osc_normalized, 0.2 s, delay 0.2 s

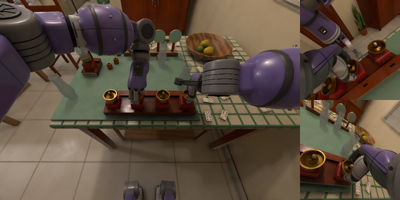R 450 -165 118, 0 1 -100, 95 -30 0, 46, tips 14 15 124, 24 75 125, 7 76 125, -10 43 56. L 450 54 118, -1 0 -100, 99 -13 -1, 45, tips 14 -16 124, 23 -77 125, 6 -75 125, -10 -43 56. Base. Head 0 56. Camera 175 0 483, 57 0 -83, 0 -100 0

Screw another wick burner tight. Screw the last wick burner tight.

[0.000, 0.000, 0.000, 0.000, 0.000, 0.000, 0.35, 0.000, 0.000, 0.000, 0.000, 0.000, 0.000, 0.000, 0.000, 0.000, 0.000, 0.000, 0.000, 0.003, -0.003, 0.000, 0.000, 0.000, 0.000, 0.36, 0.000, 0.000, 0.000, 0.000, 0.000, 0.000, 0.000, 0.000, 0.000, 0.000, 0.000, 0.000, 0.000, 0.000, 0.000, 0.000, 0.000]
